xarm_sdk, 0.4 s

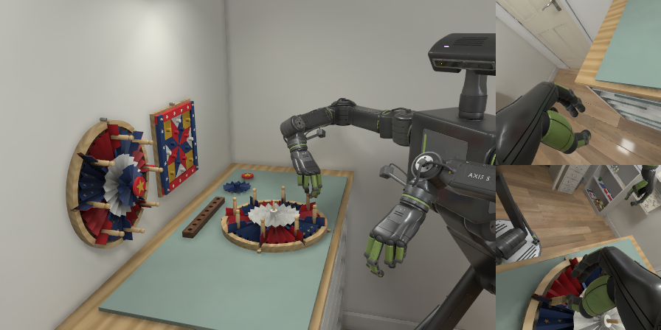R 339 -304 964, 1 -2 -100, -6 100 -2, 27, tips 16 26 124, 24 68 125, 6 67 125, -10 40 66, -21 39 59. L 418 221 1007, 1 0 -100, -97 -25 -1, 30, tips 15 -24 124, 24 -69 126, 6 -69 125, -10 -40 66, -22 -39 59. Base. Camera 926 898 1511, -28 -90 -32, -95 31 -3
right.set_servo_cartesian([338.6, -304.1, 963.7, -179.1, 0.4, -176.8])
right.set_gripper_position(238)
right.move_thumb(15.8, 25.7, 124.2)
right.move_index(24.0, 67.9, 125.5)
right.move_middle(6.4, 67.4, 125.1)
right.move_ring(-9.8, 40.0, 65.9)
right.move_little(-21.2, 39.4, 59.3)
left.set_servo_cartesian([418.4, 221.1, 1006.8, -179.4, 0.1, -75.3])
left.set_gripper_position(265)
left.move_thumb(14.9, -24.5, 124.2)
left.move_index(23.7, -69.5, 125.5)
left.move_middle(6.1, -69.3, 125.2)
left.move_ring(-9.9, -40.4, 65.7)
left.move_little(-21.6, -39.2, 59.4)
base.move(0.0, 0.0, 0.0)

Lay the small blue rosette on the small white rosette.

right.set_servo_cartesian([353.0, -342.9, 986.9, -179.5, 0.3, -193.7])
right.set_gripper_position(275)
right.move_thumb(15.5, 23.5, 124.8)
right.move_index(24.0, 69.7, 125.5)
right.move_middle(6.4, 69.1, 125.0)
right.move_ring(-9.8, 39.9, 65.8)
right.move_little(-20.8, 39.0, 59.0)
left.set_servo_cartesian([419.0, 220.2, 1006.9, -179.4, 0.2, -75.3])
left.set_gripper_position(268)
left.move_thumb(14.7, -24.6, 124.2)
left.move_middle(6.1, -69.2, 125.2)
left.move_ring(-9.9, -40.4, 64.9)
left.move_little(-20.9, -39.3, 58.9)
